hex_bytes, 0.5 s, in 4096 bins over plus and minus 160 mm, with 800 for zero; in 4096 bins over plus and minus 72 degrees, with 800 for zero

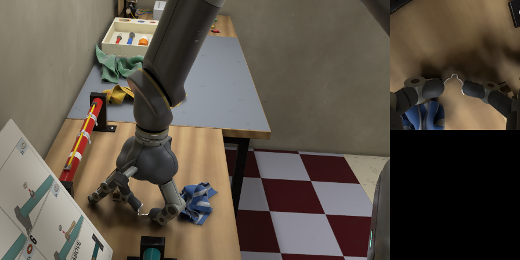R -54 574 683, -5 100 2, -86 -5 50, 24, tips 0 -27 157, 30 107 171, 0 20 160, -30 107 171. Base. Camera 586, 4 48 87, 100 -9 0

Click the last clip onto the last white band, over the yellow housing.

8198B05D780A7F9A30F0F8008118008007FA80D8008008008007B6824800800800
